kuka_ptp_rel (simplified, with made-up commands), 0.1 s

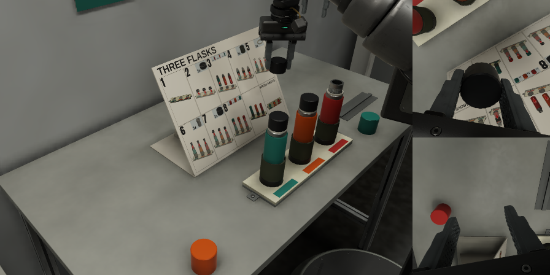R joints 131 53 -126 121 -77 19 64, 436 -384 271, 0 0 -100, -100 3 0, 56. L joints 115 0 -104 111 -68 19 142, 411 -2 243, 0 1 -100, 86 51 0, 43. Torso joints 760. Base. Camera 106 920 687, 40 -71 -58, -87 -49 0

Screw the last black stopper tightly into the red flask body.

R: PTP_REL {A1 0.13, A2 0.25, A3 -0.02, A4 0.19, A5 -0.06, A6 -0.04, A7 -0.04}
L: PTP_REL {A1 0.07, A2 -0.16, A3 0.10, A4 0.07, A5 -0.05, A6 0.01, A7 0.23}
L: GRIP(31.7)
SET_base({forward -25.3, left 0.3, turn_left -1.54})
